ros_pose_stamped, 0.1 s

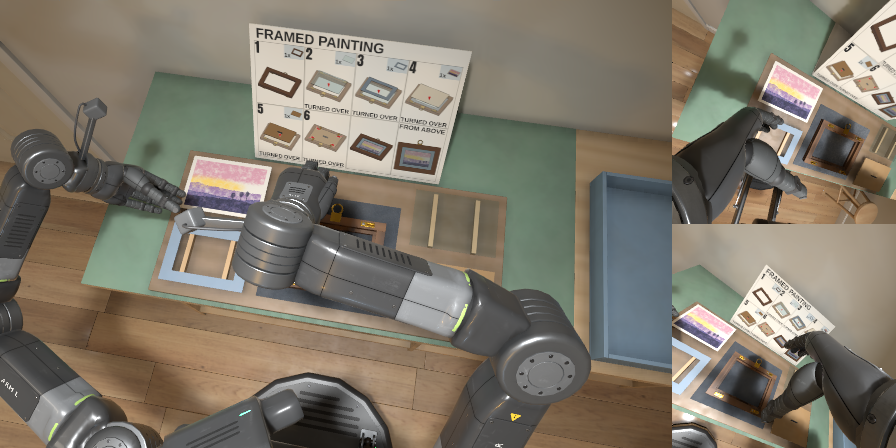R 436 32 340, 0 0 -100, 100 0 0, 96, tips 15 -12 123, 21 106 124, 4 106 125, -13 107 122, -28 104 102. L 476 277 200, -18 -86 -47, -48 -34 81, 96, tips 15 12 123, 21 -106 124, 4 -106 125, -13 -107 122, -28 -104 102. Base. Camera 199 -82 1012, 33 8 -94, 18 -98 -2
right_pose: {position: {x: 0.4364, y: 0.0322, z: 0.3400}, orientation: {x: -0.707, y: -0.707, z: 0.002, w: 0.000}}
right_gripper: {position: 0.0960}
right_thumb: {thumb_x: 0.0149, thumb_y: -0.0120, thumb_z: 0.1231}
right_index: {index_x: 0.0211, index_y: 0.1056, index_z: 0.1242}
right_middle: {middle_x: 0.0039, middle_y: 0.1063, middle_z: 0.1253}
right_ring: {ring_x: -0.0125, ring_y: 0.1067, ring_z: 0.1216}
right_little: {little_x: -0.0282, little_y: 0.1043, little_z: 0.1022}
left_pose: {position: {x: 0.4757, y: 0.2773, z: 0.2003}, orientation: {x: 0.818, y: -0.259, z: 0.053, w: 0.511}}
left_gripper: {position: 0.0960}
left_thumb: {thumb_x: 0.0150, thumb_y: 0.0120, thumb_z: 0.1231}
left_index: {index_x: 0.0211, index_y: -0.1056, index_z: 0.1242}
left_middle: {middle_x: 0.0040, middle_y: -0.1062, middle_z: 0.1253}
left_ring: {ring_x: -0.0126, ring_y: -0.1069, ring_z: 0.1215}
left_little: {little_x: -0.0281, little_y: -0.1044, little_z: 0.1022}
base: {forward: 0.0000, left: 0.0000, turn_left: 0.000}

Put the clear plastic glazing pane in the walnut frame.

right_pose: {position: {x: 0.4361, y: 0.0323, z: 0.3403}, orientation: {x: -0.707, y: -0.707, z: 0.001, w: 0.000}}
left_pose: {position: {x: 0.4837, y: 0.2208, z: 0.1984}, orientation: {x: 0.852, y: -0.174, z: 0.010, w: 0.494}}
base: {forward: 0.0000, left: 0.0001, turn_left: 0.000}
